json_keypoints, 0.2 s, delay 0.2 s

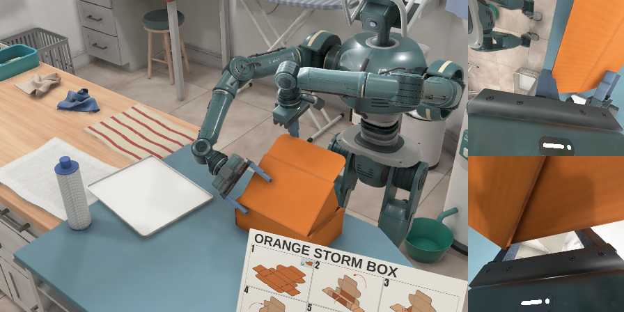R 606 -56 127, 2 95 -30, -67 24 70, 101. L 426 -53 233, -19 0 -98, 98 -2 -19, 0. Base. Camera 1574 720 1086, -63 -55 -55, -64 77 -4
{"right": {"points": [602.9, -170.7, 163.4, 646.2, -70.5, 85.0, 564.8, -42.0, 169.6]}, "left": {"points": [448.4, -52.5, 350.5, 435.3, -53.2, 230.8, 415.7, -52.7, 234.6]}, "base": [0.0, 0.0, 0.000]}

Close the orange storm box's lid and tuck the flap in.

{"right": {"points": [602.8, -170.2, 162.2, 644.5, -69.7, 83.5, 564.2, -41.8, 168.5]}, "left": {"points": [428.2, -52.6, 295.5, 433.5, -53.2, 175.2, 413.5, -52.8, 175.9]}}
